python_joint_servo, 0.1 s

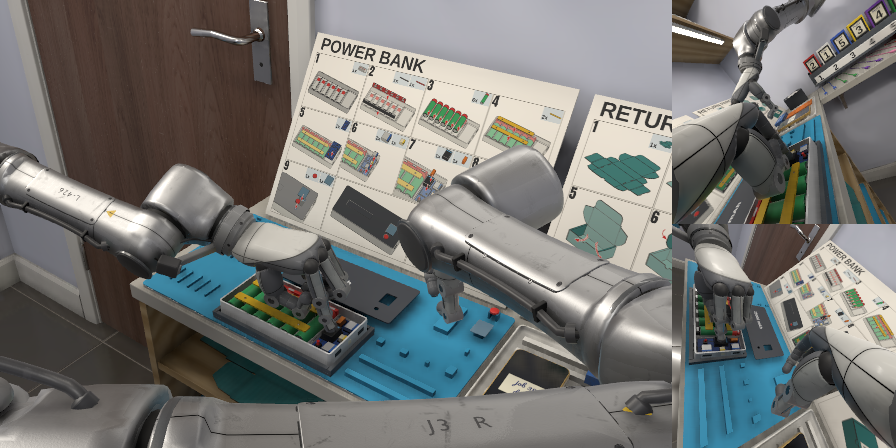R joints 71 65 -77 114 72 -42 22, 651 -173 82, 0 0 -100, 67 74 0, 9, tips 17 33 122, 18 69 123, 7 47 80, -11 43 71. L joints 55 45 -76 112 41 -15 24, 581 -59 39, 15 -49 -86, -26 82 -51, 0, tips 22 -47 87, 18 -53 135, 6 -47 80, -11 -43 72. Torso joints 647. Base. Camera 65 -489 604, 66 53 -53, 63 -78 0
right.servo_j([1.234, 1.137, -1.350, 1.982, 1.250, -0.740, 0.387])
right.gripper.move(0.009)
right.move_thumb(0.017, 0.033, 0.122)
right.move_index(0.018, 0.069, 0.123)
right.move_middle(0.007, 0.047, 0.080)
right.move_ring(-0.011, 0.043, 0.071)
left.servo_j([0.957, 0.779, -1.318, 1.957, 0.715, -0.262, 0.426])
left.gripper.move(0.000)
left.move_thumb(0.022, -0.047, 0.087)
left.move_index(0.018, -0.053, 0.135)
left.move_middle(0.006, -0.047, 0.080)
left.move_ring(-0.011, -0.043, 0.072)
torso.move(0.647)
base.move(0.000, 0.000, 0.000)

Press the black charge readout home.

right.servo_j([1.235, 1.138, -1.349, 1.983, 1.251, -0.741, 0.387])
right.move_thumb(0.017, 0.032, 0.123)
right.move_index(0.018, 0.068, 0.123)
right.move_middle(0.007, 0.047, 0.079)
right.move_ring(-0.011, 0.043, 0.070)
left.servo_j([0.966, 0.777, -1.318, 1.960, 0.719, -0.277, 0.432])
left.move_index(0.018, -0.051, 0.134)
left.move_ring(-0.011, -0.043, 0.071)
